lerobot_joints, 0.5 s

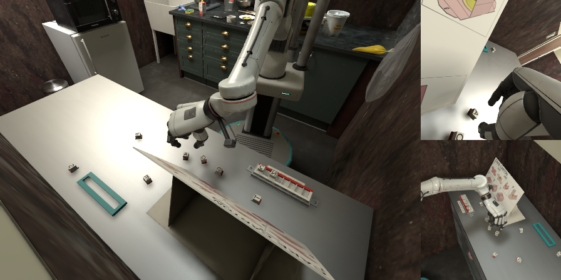R joints 3 47 66 -70 84 55, 740 -196 77, -25 -15 -96, 35 -94 5, 25, tips 21 34 176, 21 99 178, 9 61 105, -14 57 93, -30 55 85. Torso joints 512. Base. Camera 1152 39 585, -65 -24 -72, -34 94 1
{"j1.pos": 3.3, "j2.pos": 47.3, "j3.pos": 66.0, "j4.pos": -70.5, "j5.pos": 84.0, "j6.pos": 54.6, "grip.pos": 18, "thumb_x.pos": 21.4, "thumb_y.pos": 34.1, "thumb_z.pos": 176.4, "index_x.pos": 21.5, "index_y.pos": 99.3, "index_z.pos": 178.1, "middle_x.pos": 8.8, "middle_y.pos": 61.2, "middle_z.pos": 104.7, "ring_x.pos": -13.8, "ring_y.pos": 56.8, "ring_z.pos": 93.4, "little_x.pos": -29.9, "little_y.pos": 55.5, "little_z.pos": 84.5, "t1.pos": 511.8, "forward.pos": 0.0, "left.pos": 0.0, "turn_left.pos": 0.0}

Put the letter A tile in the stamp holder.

{"j1.pos": 4.0, "j2.pos": 49.2, "j3.pos": 65.4, "j4.pos": -70.4, "j5.pos": 83.6, "j6.pos": 59.3, "grip.pos": 18, "thumb_x.pos": 21.4, "thumb_y.pos": 33.6, "thumb_z.pos": 176.4, "index_x.pos": 22.0, "index_y.pos": 98.3, "index_z.pos": 177.9, "middle_x.pos": 8.6, "middle_y.pos": 62.0, "middle_z.pos": 104.7, "ring_x.pos": -13.8, "ring_y.pos": 56.6, "ring_z.pos": 93.1, "little_x.pos": -29.5, "little_y.pos": 55.5, "little_z.pos": 84.5, "t1.pos": 511.8, "forward.pos": 0.0, "left.pos": 0.0, "turn_left.pos": 0.0}
